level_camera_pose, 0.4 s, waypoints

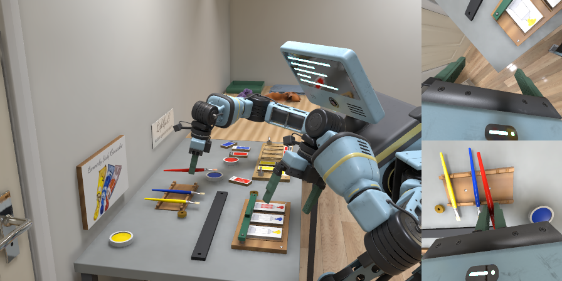R -73 558 1440, -23 97 -3, 6 4 100, 11. L 181 470 980, -40 92 -7, 87 40 30, 110. Base. Camera 644, 0 30 95, 100 1 0
R482639610477597497506504600011 L545617495460592493587540530110 B500500500

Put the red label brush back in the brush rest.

R475648618477597506522499598000
